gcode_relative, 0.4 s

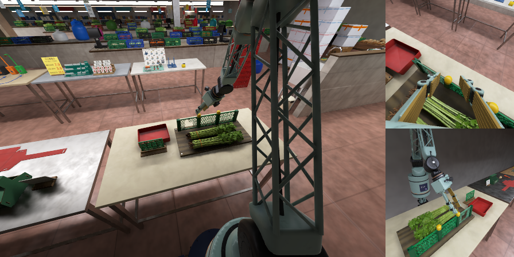R 884 -96 201, 51 23 -83, 41 -91 0, 66. Camera 61 189 797, 71 -19 -68, -25 -97 0

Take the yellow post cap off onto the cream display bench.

G91 G1 X4.1 Y3.0 Z-6.0 A-0.1 B0.1 C0.1 S56.6
